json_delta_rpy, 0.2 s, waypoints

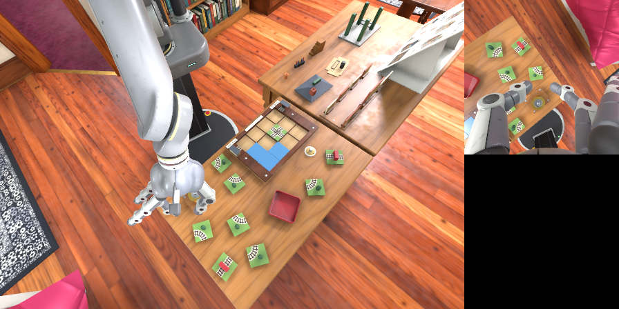R 650 -133 216, 27 -26 -93, -40 -91 13, 33, tips 0 -30 176, 30 124 157, 0 27 178, -30 124 157. Base. Camera 835 -41 753, -43 14 -89, 47 88 -9

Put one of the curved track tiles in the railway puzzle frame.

{"arm": {"position": {"x": 4.6, "y": 1.4, "z": -22.9}, "rotation": {"roll": 1.0, "pitch": 0.4, "yaw": 2.5}, "grip": 0.23, "thumb": {"thumb_x": 0.0, "thumb_y": -0.3, "thumb_z": -0.3}, "index": {"index_x": 0.0, "index_y": 0.2, "index_z": 0.0}, "middle": {"middle_x": 0.0, "middle_y": 1.3, "middle_z": 0.2}, "ring": {"ring_x": 0.0, "ring_y": 0.2, "ring_z": 0.0}}, "base": {"forward": -0.2, "left": 0.0, "turn_left": 0.0}}
